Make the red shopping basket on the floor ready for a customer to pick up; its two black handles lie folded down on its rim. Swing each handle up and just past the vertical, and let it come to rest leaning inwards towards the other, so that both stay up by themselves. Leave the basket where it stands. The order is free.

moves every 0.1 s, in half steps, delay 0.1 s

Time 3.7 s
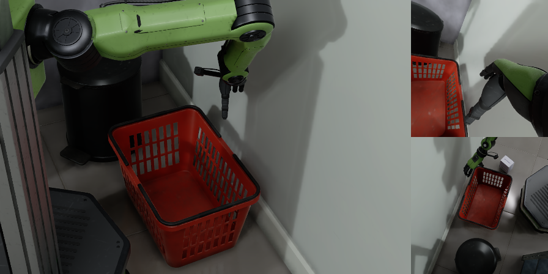C541 R529782606501600500515500599096t515488623i521606624m504606625r487607622e531675539

hold
Rm500498500
Ri498500500m500481499r500489501
Ri496500500m500456485r500458494
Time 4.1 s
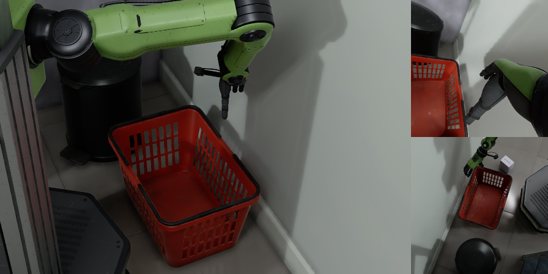C541 R529782606501600500515500599096t515488623i521606624m504600625r487604622e531675539

Ri495500500m502446462r502437467
Rm502460457r503451448
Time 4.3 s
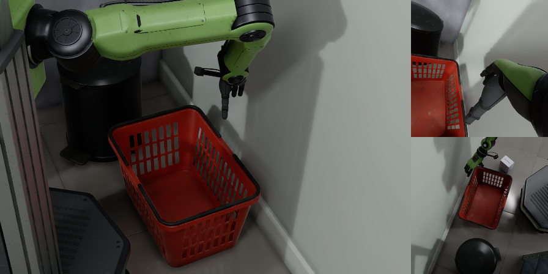C541 R529782606501600500515500599076t515488623i517605624m505552598r489549601e531675539

Ri498500500m502483470r502479458
Rr501497480
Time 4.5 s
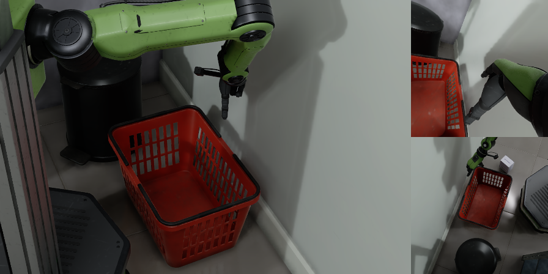C541 R529782606501600500515500599071t515488623i516604624m506544581r490540575e531675539

Rm500499494r500499493
Rt500501500i500499500m500500495r500500495
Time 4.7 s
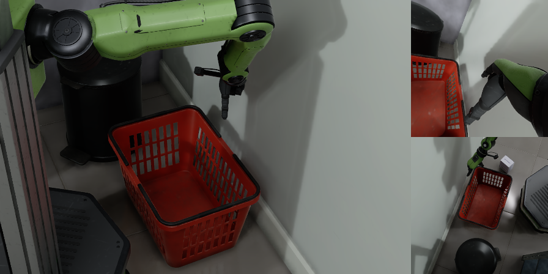C541 R529782606501600500515500599071t515488623i515605624m506543578r490539569e531675539

R498498499503500499500t500509501i500491501
R497498496504500500500t500514501i500488501
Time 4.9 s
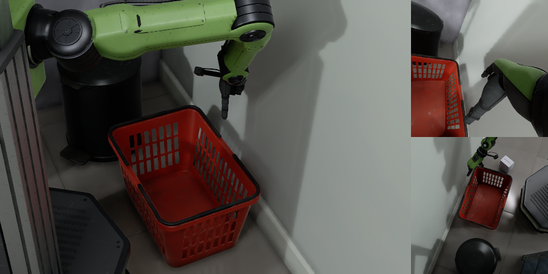C541 R529781606501600500516499599066t515491624i515602625m506543574r490540566e531675538

R493498492508498498500t500515501i500485501
R486498488514496496500t500513500i500486500
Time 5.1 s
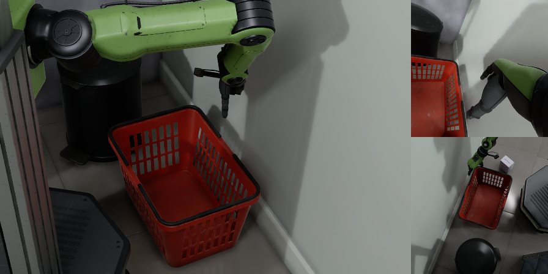C541 R528781605501600503515497599051t515501624i515592625m506543574r490540566e532677534

R482498488519496495500t500513500i500487500
R477500492522498494500t500513500i500488500
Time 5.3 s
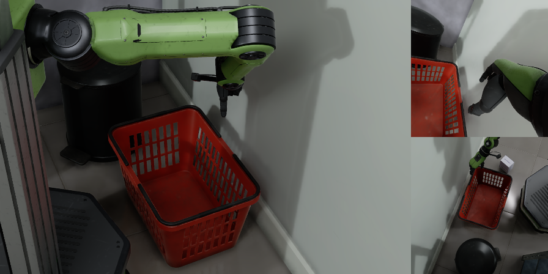C541 R527781604503599510513490599039t515509624i515583625m506543574r490540566e533683525

R473502494522498494500t500505500i500496500
R473506499520498493500t501514498i501487498m500500498r500501498
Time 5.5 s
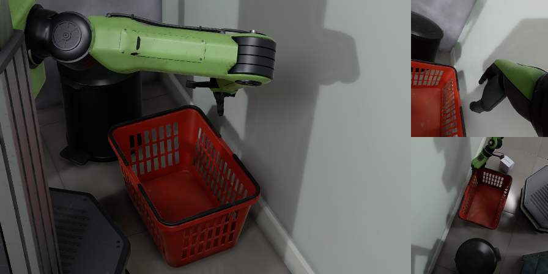C541 R524781604506598518512481597030t515515624i515577625m506543574r490540566e532693515

R473510503518500492500t500502500i500497500m500500501r500501500
R471514507516500491500t499502500m500500501r500500501
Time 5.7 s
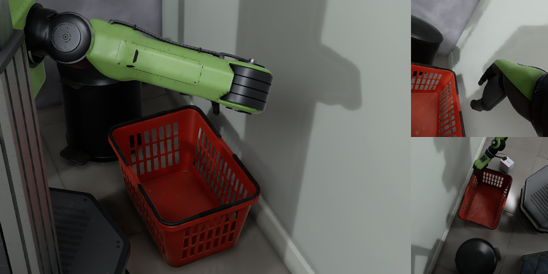C541 R521782604508596525512474596020t516522624i516571624m506543573r490541565e528704507

R469516510515500490500t500507499i500493499m500501500r500499500
R467516514512500491500t500499500i499501500m500501500r500499500
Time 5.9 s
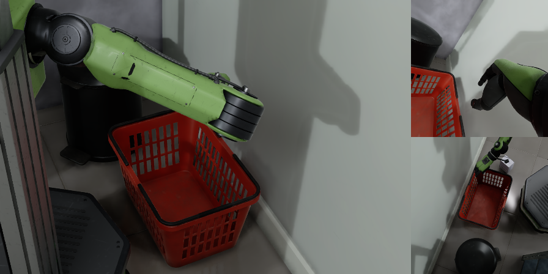C541 R517784606513594532510467594018t515524624i516569624m506544573r490540566e523715502

R468516517512500491500
R468520521510502490500m500500501
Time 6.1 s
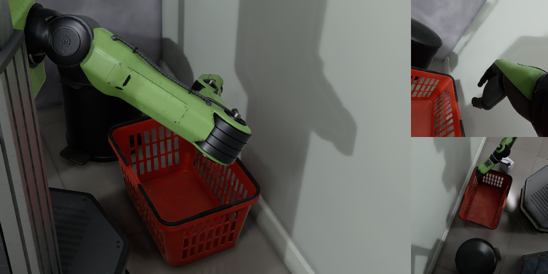C541 R514785607515593535509464593022t515521624i515572625m506544574r490540566e517726499

R466522525509502489500
R464522528506500489500r500501500
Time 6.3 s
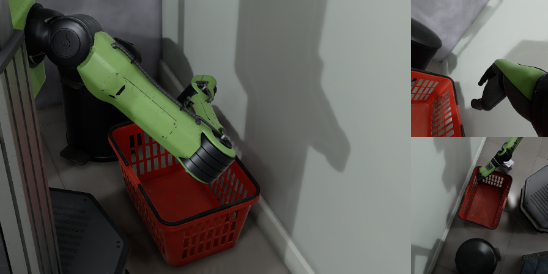C541 R511788610519591537509460591025t515519624i515574625m506544574r490540566e509737498

R463524530505500491500
R461526533503500490500
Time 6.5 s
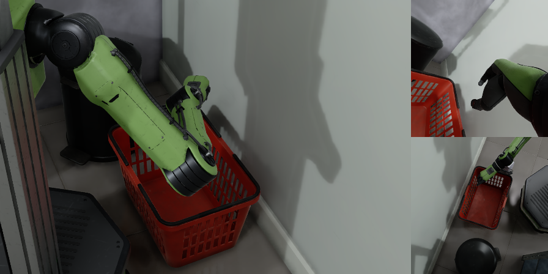C541 R507790613523589539507458591025t515519624i515574625m506544574r490540566e500746500

R459526537500498488500
R457528540499498490500
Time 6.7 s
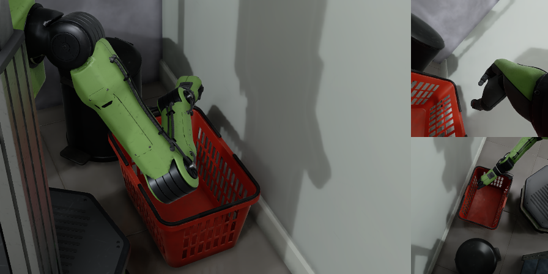C541 R503793617526588539505458591025t515519624i515574625m506544574r490541566e491754503

R454532546496496491500
R452534549494496490500
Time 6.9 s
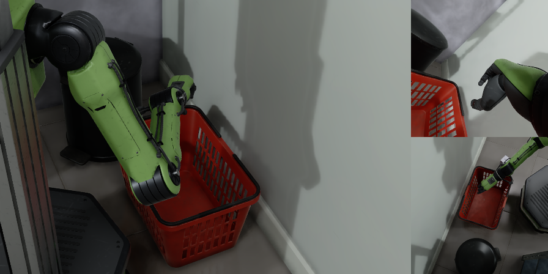C541 R498797622529588539503459591025t515519624i515574625m506544574r490541566e481761509

R449536552491494491500
R447540555490492490500
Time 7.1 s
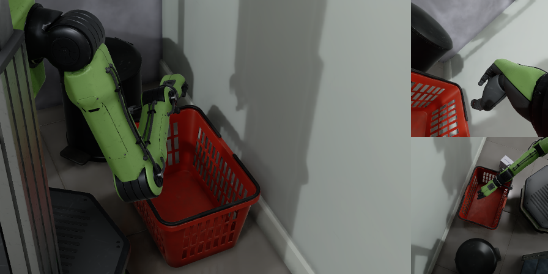C541 R492801628531588536499462592025t515519624i515574625m506544574r490541566e473765515

R445544559487488491500
R443548562486486492500
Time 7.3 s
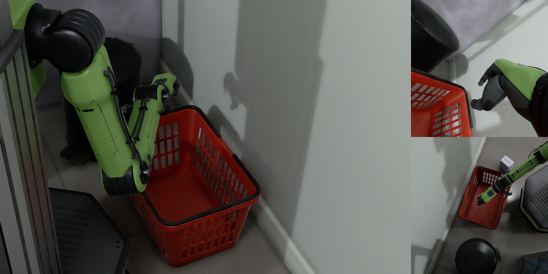C541 R487806635533588534494466594025t515519624i515574625m506544574r490541566e465768523

R443550562484486491500
R444554560483484493500
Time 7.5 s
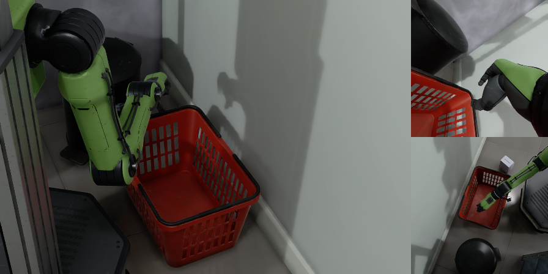C541 R481811641534589530488472595025t515519624i515574625m506544574r490541566e458769532

R447556558482484495500
R453556552482484495500
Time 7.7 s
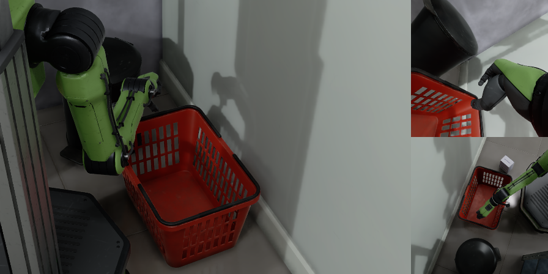C541 R475818648535590526481479596025t515519624i515574625m506544574r490541566e454768541

R462552540484486496500
R471546527488490498500
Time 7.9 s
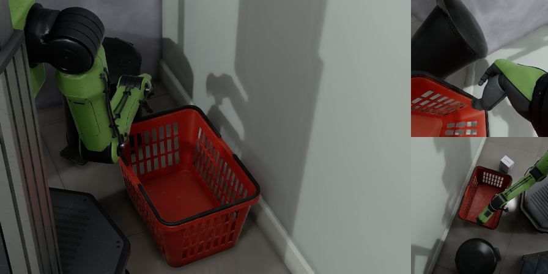C541 R470825653535591522475487596025t515519624i515574625m506544574r490541566e452767548

R481534517492494498500
R489520512496496500500
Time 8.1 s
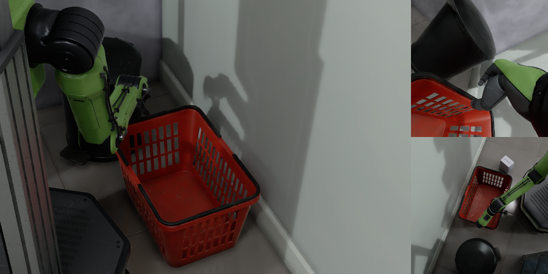C541 R469828654535591520473489596025t515519624i515574625m506544574r490541566e451766553

R493510505
hold
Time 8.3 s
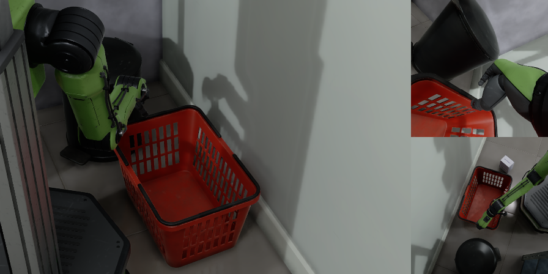C541 R468829655535592520472490596025t515519624i515574625m506544574r490541566e451765554

hold
hold
R503512499498500499500t500505500i500496500
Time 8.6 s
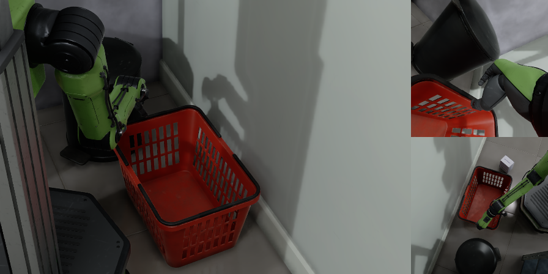C541 R468829655535592520472490596025t515519624i515574625m506544574r490541566e451765554

R503526499496500500500
R503532499496500500500i500496500
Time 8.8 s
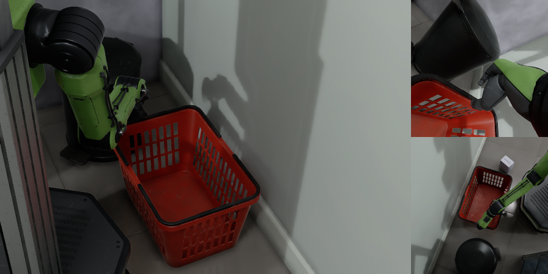C541 R469832655535592518472492596020t515522624i515572625m506544574r490541566e451765555

R502532501496500500500t500503500i500496500
R502526501496500500500t500503500i500496500
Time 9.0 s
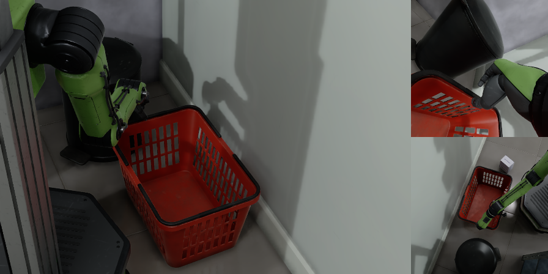C541 R469835654535592517472493596018t515524624i515570625m506544574r490541566e452764558

R500518500496500500500t500503500i500496500
R500510500t500503500i500496500
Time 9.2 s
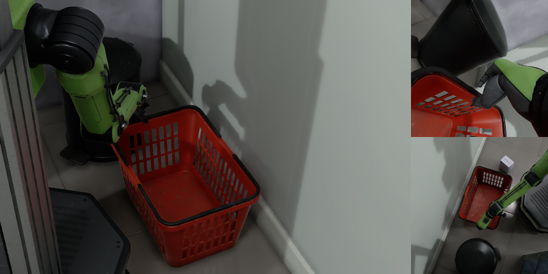C541 R469837654535592516472494596015t515525624i515568625m506544574r490541566e452763559

Rt500503500i500496500
Rt500504500i500495500
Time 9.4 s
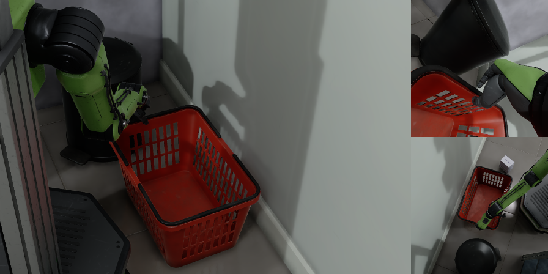C541 R469838654535593515472495596012t515527624i515566625m506544574r490541566e452763560

Ri500495500
Rt499504500i500495500
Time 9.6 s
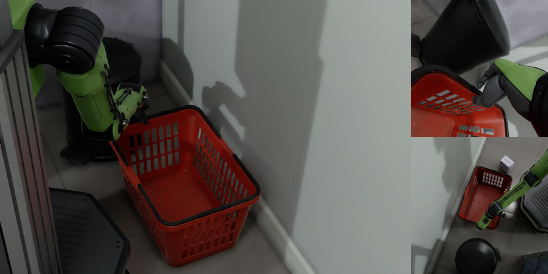C541 R469838654535593515472495596009t515529624i515563625m506544574r490541566e452763560

Rt499503500i500495500
Rt500504500i501495500
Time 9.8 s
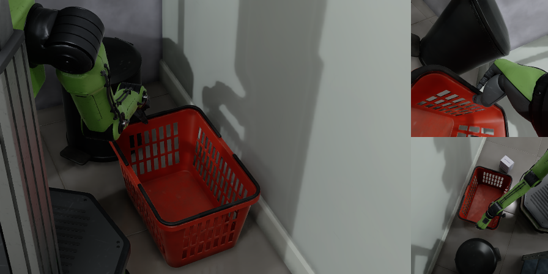C541 R469838654535593515472495596005t515531624i516560626m506544574r490541566e452763560

Rt500504500i500499500
R498502499t500504500
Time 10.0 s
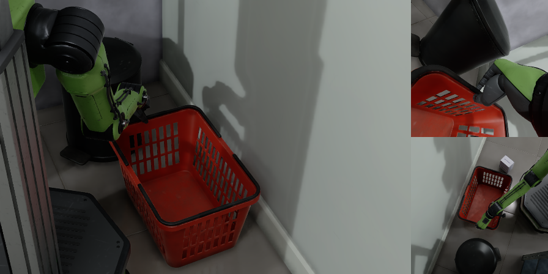C541 R469838655535593515472495596002t515534624i516558626m506544574r490541566e452763560

Rt500504500
Rt500501500i500498500
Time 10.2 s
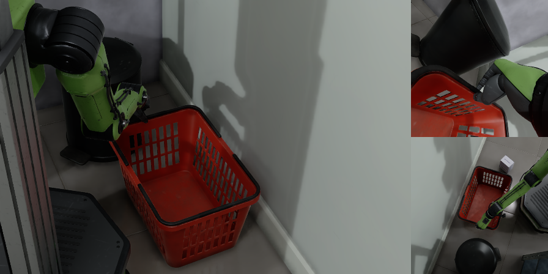C541 R469838654535593515472495596001t514535625i516559626m506544574r490541566e452763560

Rt502511496i502487495m500500498r500500499
Rt503522491i504476489m500500497r500500497
R500500500t504529486i506469484m500500497
R500496500i505471485m500500497r500500497
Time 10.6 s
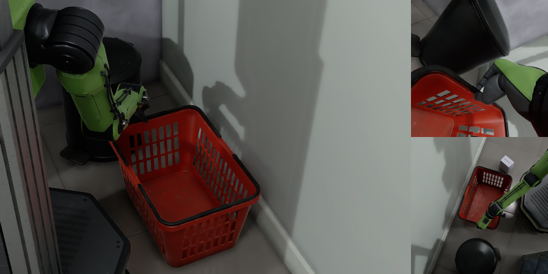C541 R469838654535593515472495596000t515537624i519556625m506544572r490541564e452763560

R499492502502500501500t504528487m500500497r500500497
R499486502503500499500t503521491i503478490m500500497
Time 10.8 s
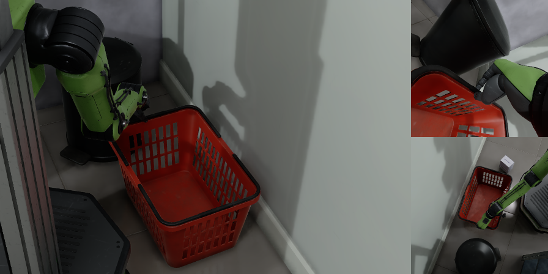C541 R469838654535593515472495596000t514537624i517556625m506544570r490541562e452763559

R500484500503500499500t503513495i502487495m500500497r500500497
R500488500503500499500i502488496m500500497
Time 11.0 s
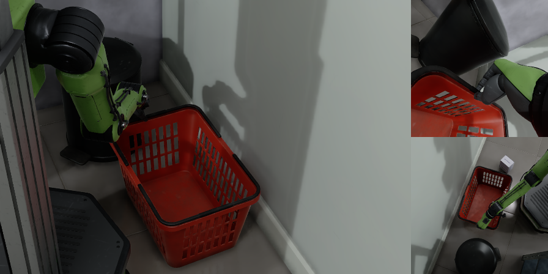C541 R469836654535592516472494596000t514536624i517556625m506544568r490541560e452764558

Rm500500497r500501497
Rm500500497
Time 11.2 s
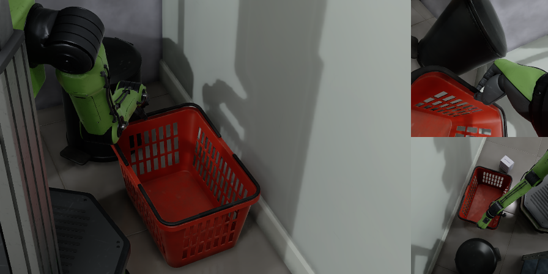C541 R469835654535592517472493596000t514536624i516556625m506544567r490541559e452764557

hold
Rm500501498r500501498
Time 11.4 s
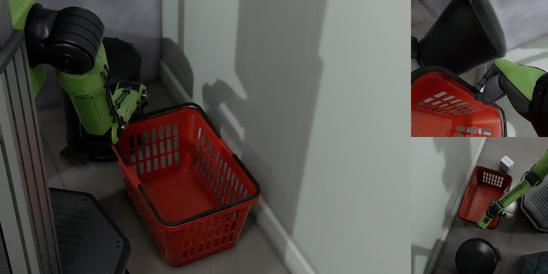C541 R469835654535592517472493596000t514536624i517556625m506544564r490542557e452764557

R499496502
R499492502497500501500
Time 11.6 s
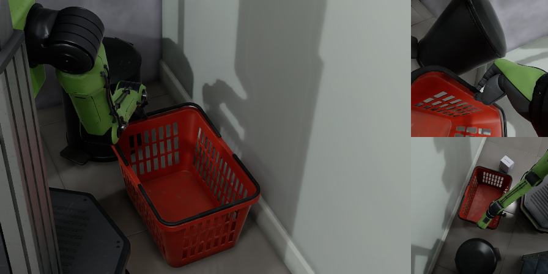C541 R469835655535592517472493596000t514535624i517556625m506545564r490542556e452764557

R500482500493500501500t504516495i502487495m500500499r500501500
R500470500491498500500t504514495i502488495
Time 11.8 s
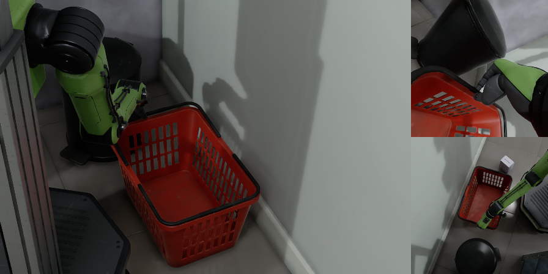C541 R469834655535593515472495596000t515535624i517556625m506545563r490543556e452764557

R502456496491498500500t504516495i502487495
R505444491491498500500t503520493i502484494
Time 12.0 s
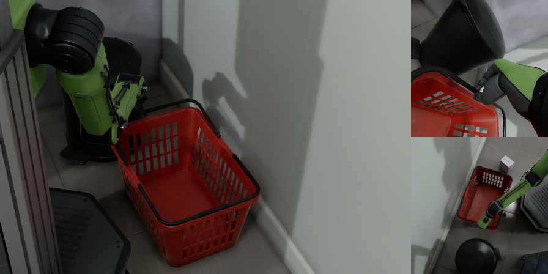C541 R469827654535593511471499596001t516534624i518555625m506545563r490543556e451764557

R510440485489498499500t502517494i501488495
R513440480488498498500t502521492i501485493
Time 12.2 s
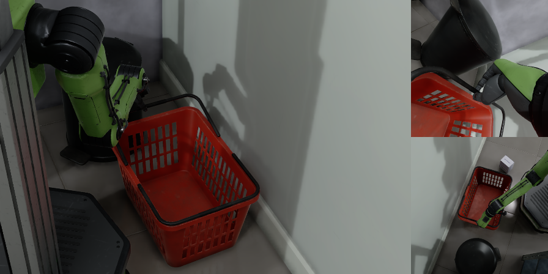C541 R469822653535593509470502596000t516538624i517555625m506545563r490543556e452765555

R519444474489500496500t502514495i501486494
R519450469490500497500t500509496i502488495
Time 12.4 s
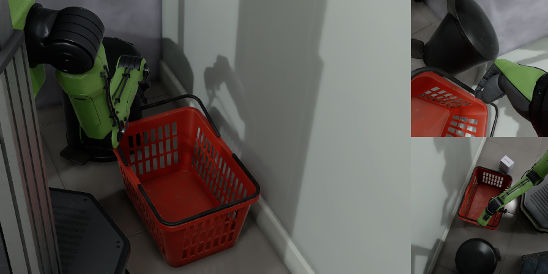C541 R471816650536593505470506595000t516542622i517552624m506545563r490543556e453765554

R515464474493500496500t501510496i503487495m500500501
R511478483495500497500t499498502i500500501m500498512r500497510
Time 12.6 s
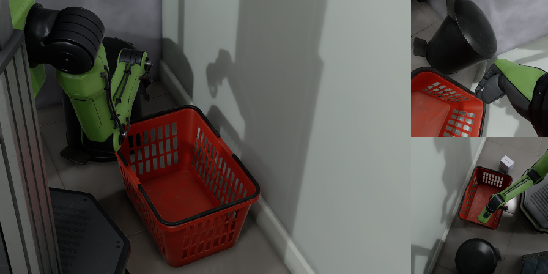C541 R473812647538593503470509595000t516542622i517552624m506545563r490543556e453766552

R507492492
Rt499500502i498499501
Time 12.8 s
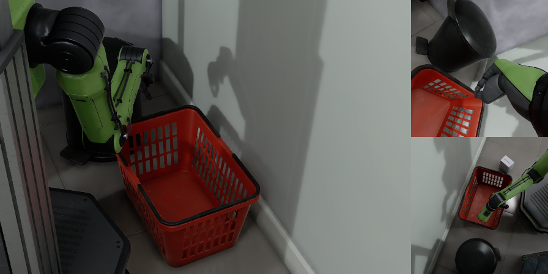C541 R473810646538592502470511595000t515540624i517553625m506543572r490540564e454766551

Rt500503500
Rt501512496i502488496m500501499r500500499
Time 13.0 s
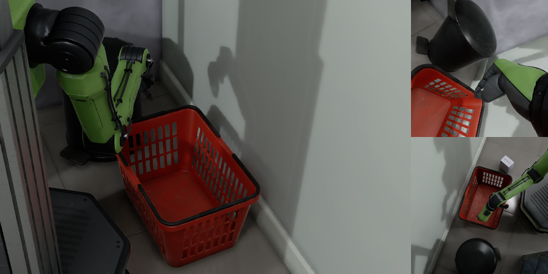C541 R474811646538592501470511595000t515540625i516553626m506543574r490540566e454766551

Rt503524490i505476489m500500497r500500497
Rm500500497
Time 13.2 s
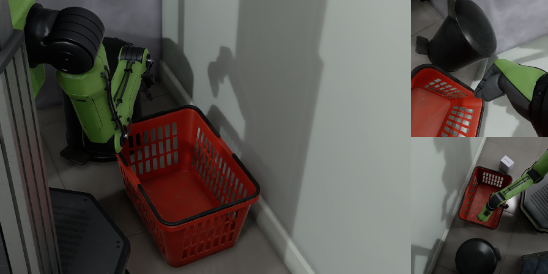C541 R474811646538592501470511595000t514542624i517551625m506543572r490540564e454766551

Rt502514494i503486494m500500497r500500497
R498502504503500499500t502508496i502492496m500500499r500500499
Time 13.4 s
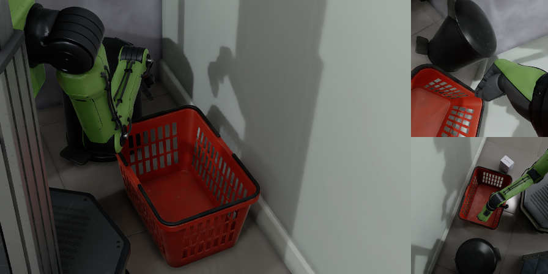C541 R474811646538592502470510595000t515543624i520551626m506544571r490540562e454766551

R494504506506500501500t501492499i499508500m500500501r500500502
R490514510512502502500t500479501i496521501m500500503r500500504
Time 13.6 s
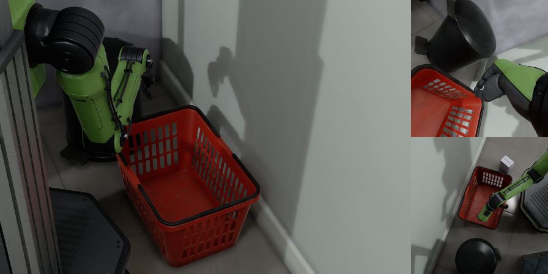C541 R473811646538593503470509595000t515541623i518553625m506543571r490540563e454766551

R486526517519502503500t500476501i498524501m500500503
R483542523520502504500i498517500
